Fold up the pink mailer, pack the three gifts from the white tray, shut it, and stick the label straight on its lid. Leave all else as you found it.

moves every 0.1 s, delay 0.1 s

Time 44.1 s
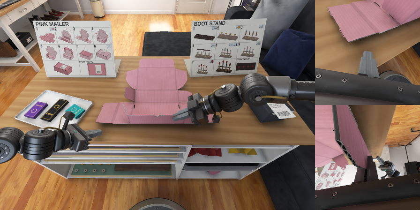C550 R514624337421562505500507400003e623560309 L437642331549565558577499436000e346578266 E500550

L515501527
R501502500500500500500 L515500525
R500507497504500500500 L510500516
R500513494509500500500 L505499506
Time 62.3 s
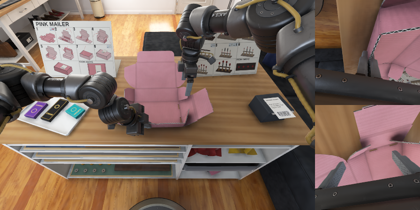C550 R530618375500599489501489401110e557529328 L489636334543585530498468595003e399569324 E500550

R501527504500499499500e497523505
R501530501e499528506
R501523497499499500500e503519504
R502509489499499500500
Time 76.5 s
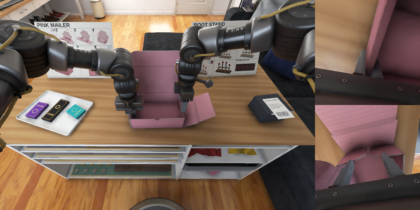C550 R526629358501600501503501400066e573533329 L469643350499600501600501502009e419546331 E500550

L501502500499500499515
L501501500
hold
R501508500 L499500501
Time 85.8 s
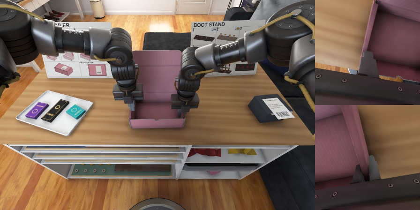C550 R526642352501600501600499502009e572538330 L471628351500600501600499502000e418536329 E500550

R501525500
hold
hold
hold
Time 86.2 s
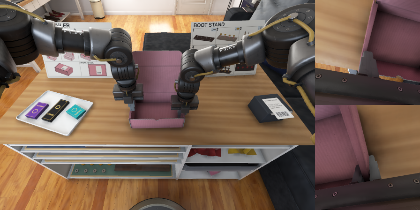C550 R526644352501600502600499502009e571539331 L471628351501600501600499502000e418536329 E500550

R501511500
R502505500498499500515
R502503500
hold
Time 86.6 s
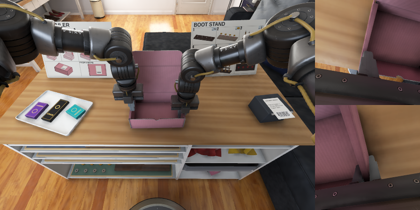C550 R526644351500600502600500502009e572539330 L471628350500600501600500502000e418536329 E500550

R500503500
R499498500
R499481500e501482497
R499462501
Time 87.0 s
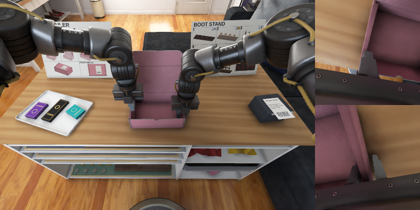C550 R526644351501600501600499503024e572539330 L470628350500600500600500502000e418536328 E500550

R499452501
R500454501500500500488
R499472501
R497490501499500500476
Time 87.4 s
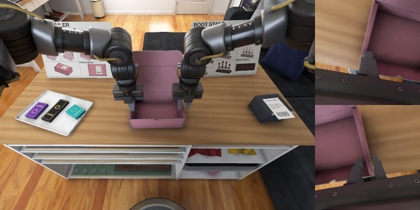C550 R526625351500600501600500503019e574526327 L470628350500600500600500502000e418536329 E500550

R496501501
R496503502
R497508502
R498513502
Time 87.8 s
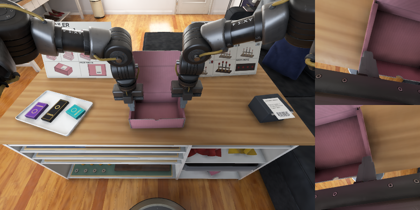C550 R525625351500600500600500503000e573525326 L470628350500600500600500502000e418536328 E500550

R499515502
R500514501
R500515501
R501518501
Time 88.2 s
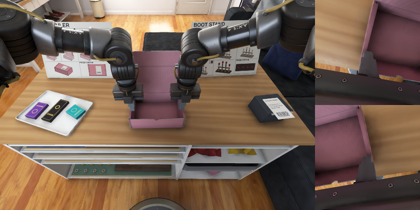C550 R524628352500600501600500503000e572528328 L471628351501600501600499502000e418536329 E500550

R502519501
hold
hold
R502503501 L500492501
R503488500499499500510e504487496 L496478501
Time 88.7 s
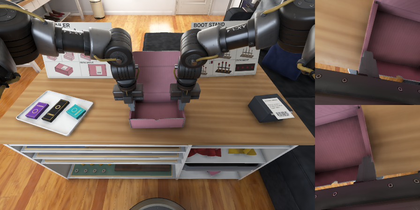C550 R524628352501600501600499503000e572528328 L471628351501600501600499502000e418535329 E500550

R511474498500495500508e512475491 L479474503499500500500
R520464495502489500516 L459480502500499500510e467480488
R530464492503483500500 L446490502501495501509e459486486
R536469492503479499516 L441497505502489502523
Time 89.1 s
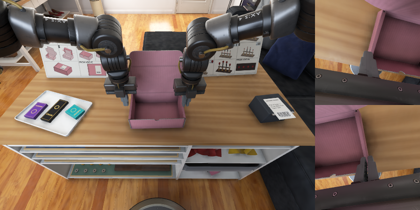C550 R529619350501600501599499511010e576520323 L462620351500600500600500502000e410529325 E500550

R541472493503477499500 L441503508504482503500
R542473494503477499509 L441505509505475503530
R541472492503477499500 L442506508506471504500
R538473492502479498500 L440506508507468504522e469506485
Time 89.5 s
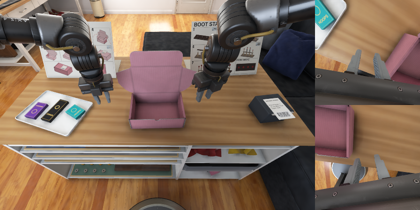C550 R547606347500600507589496544035e596507312 L435620354496600505595502531041e389529317 E500550

R524483495501486499500 L441506509508467505500e473503485
Re509500495 L443507510507468505520
R501501500 L444511510507469505500
L450516508506472504503
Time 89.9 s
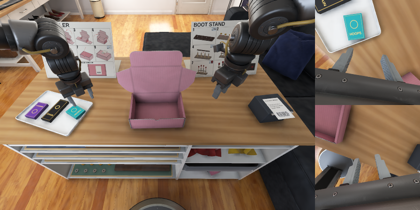C550 R555599345500600509581495559035e602505308 L413622358487599511574502567073e381531313 E500550

L468525504504482503500
L486530501502492501500
L497522501501498501500
L500509501
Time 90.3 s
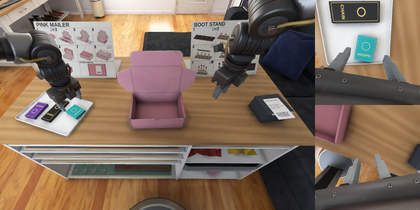C550 R555600345500600509581495559035e602505308 L399633360480597512553500585076e377539311 E500550

hold
hold
hold
hold
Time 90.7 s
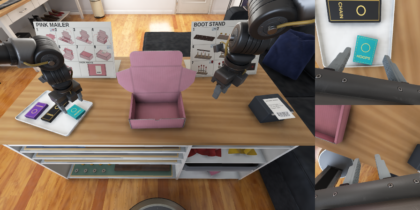C550 R555600345500600509581495559035e602505308 L399634360479597512552500585076e377539312 E500550

L500500500
R500499500 L500499499
hold
hold
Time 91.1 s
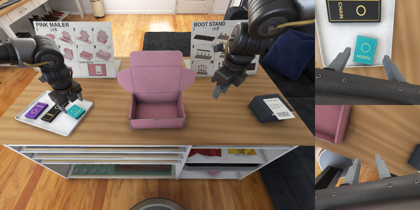C550 R555599345500600509581495559035e602505307 L399634359479597512553500585076e377539311 E500550

hold
L498512498500500500497
L496523496
L496528497500499500500
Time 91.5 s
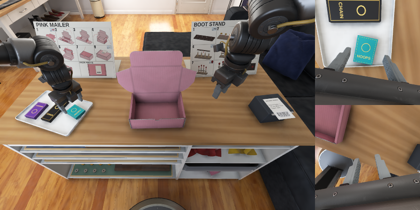C550 R555599345500600509581495559035e602505307 L398637359479597512553501585073e376542312 E500550

L498525499
L500515500
hold
hold
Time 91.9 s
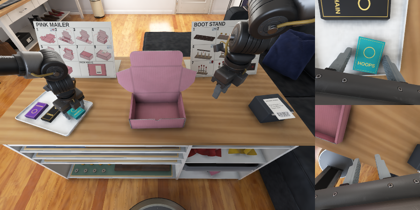C550 R555599345500600509581495559035e602505307 L398645358479597512552501585073e377546312 E500550

L500500499500500500497
hold
hold
L500500500500500500497
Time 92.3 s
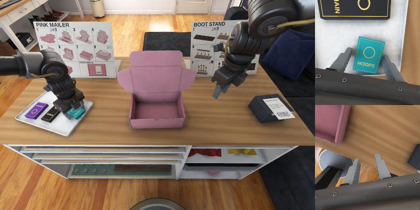C550 R555599345500600509581495559035e602505307 L398645358479597512552500585070e377546312 E500550

hold
L500500500500500500497
hold
L500500500500500500497
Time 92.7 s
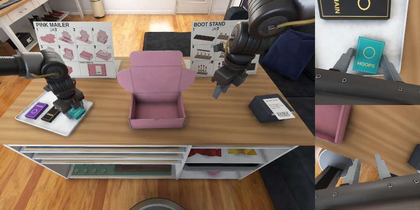C550 R555599345500600509581495559035e602505307 L398645359479597512552500585064e377546312 E500550

hold
L501499500500500500497
hold
L500500500500500500497
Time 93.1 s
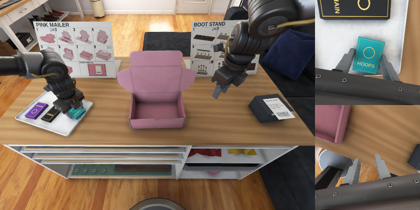C550 R555599345500600509581495559035e602505307 L398645358479597512552501585058e377546312 E500550

hold
L500500500500500500497
hold
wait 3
L500482500e498486497
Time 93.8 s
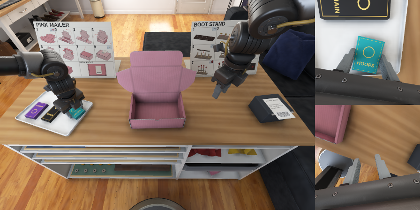C550 R555599345500600509581495559035e602505307 L398645359479597512552501585056e377546312 E500550

L501464500500501500500e496475494
L507454500500504500500e498470494
L517457497500509500500e502473496
L533467495500518500500e507477500
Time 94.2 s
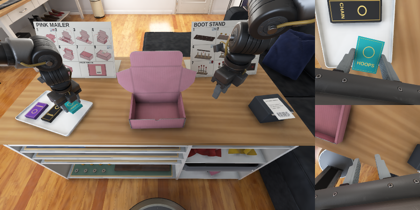C550 R555599345500600509581495559035e602505308 L400631358480597513555500583056e376539311 E500550

L548477493500526500500e515481506
L557486492499531500500
L560490491499533500500
L562492491500534500500
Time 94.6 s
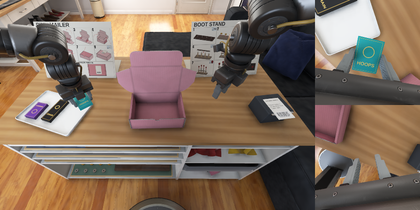C550 R555600345500600509581495559035e602505307 L423622355487597520586500552056e384530314 E500550

L562493491500533499500
L560494493500528499500e531493514
L559495495500524499500e537493515
L558497499500517500500
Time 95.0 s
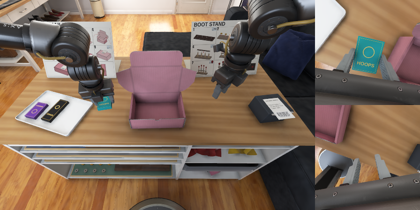C550 R555599345500600509581495559035e602505308 L445619352496597524599500516056e393528318 E500550

L557499501500511500500
L555501503
L554502505500502499500
L552502506
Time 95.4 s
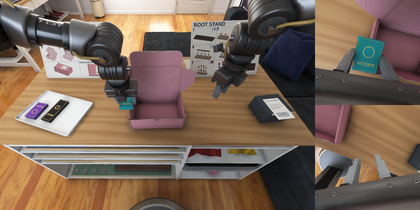C550 R555600345500600509581495559035e602505308 L471619353499597524600500502056e417528326 E500550

L553503506e552503506
L553503506
L553502506
L553502506500500500500
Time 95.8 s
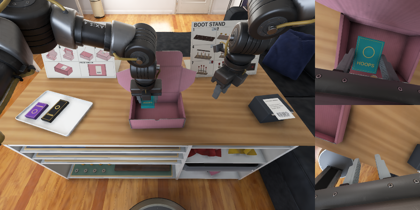C550 R555600345500600509581495559035e602505308 L493621356500597524600500502056e438530328 E500550

L550502506
L532501503
hold
hold
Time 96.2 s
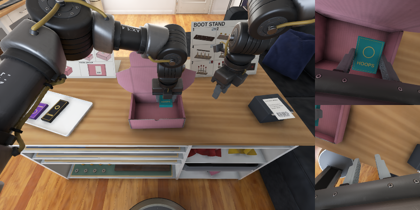C550 R555600345500600509581495559035e601505308 L507621357499597523600500502056e452532326 E500550

hold
hold
L501519501
L501538502
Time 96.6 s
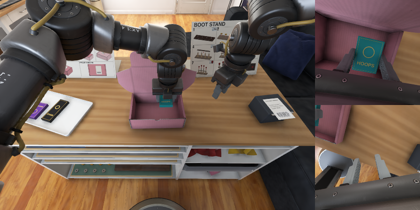C550 R555600345500600509581495559035e602505308 L507624358500597524600500502056e453534327 E500550

L500548502
L499544502
L499535501e505522501
L500525500501500500511
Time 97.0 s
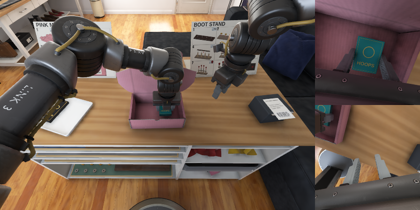C550 R555600345500600509581495559035e602505307 L507640358500597523600500502056e454544327 E500550

L500513500
L500505499500500500500
hold
hold
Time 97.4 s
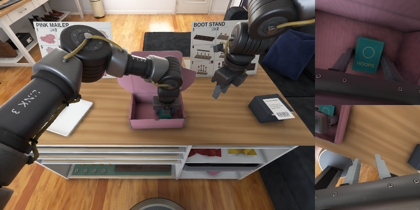C550 R555600345500600509581495559035e602505308 L507645358500597524600500502067e456548328 E500550

hold
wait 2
L499483499
L499465497
L499452494
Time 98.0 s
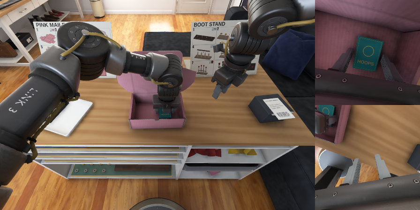C550 R555600345500600509581495559035e602505307 L507641358500597524600500502067e455547327 E500550

L497449491
L482456491
L463469492
L446483494e447481501
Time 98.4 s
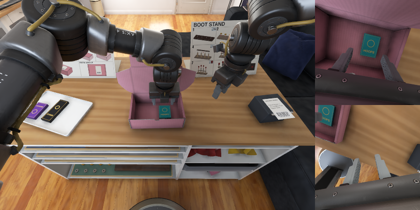C550 R555600345500600509581495559035e601505308 L502622355500597524600500502067e449533327 E500550

L437494496e441487499
L435499496
L436499496
L435499496
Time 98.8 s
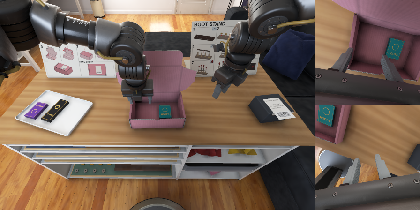C550 R555599345500600509581495559035e602505307 L474618353500597524600500502067e419527326 E500550

L435499496
L435500497
L436500498500501500500e440500476
L436501500500502500500e444502473
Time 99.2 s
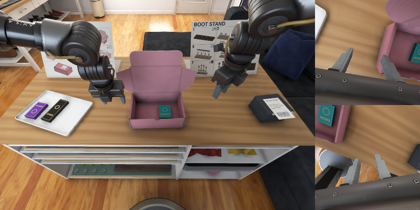C550 R555599345500600509581495559035e602505307 L450618351500597524600499502067e399527321 E500550

L436501502500503500503e447505470
L435503504500504501500e450507468
L436504506500505500500
L437504507500505500500
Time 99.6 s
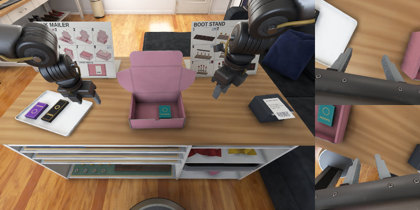C550 R555599345500600509581495559035e602505307 L420620353502597524600499496070e372530305 E500550

L437503507500505500500
L437503507500505501500
L437503508500505501503e476507473
L437504508500505500500e481507477
